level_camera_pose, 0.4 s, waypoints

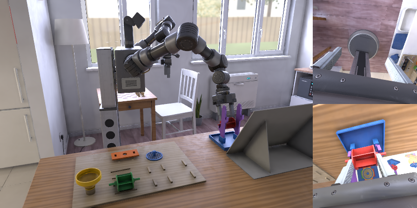R 350 423 1074, 10 93 -35, 96 0 29, 55. L 72 297 1639, 0 100 0, 13 0 -99, 110. Base. Camera 1384, -1 30 95, 100 2 0
R587606519510593465596500529055 L518574660500600500513500401110 B500500500

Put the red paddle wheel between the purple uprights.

R587609518510593465596500529040
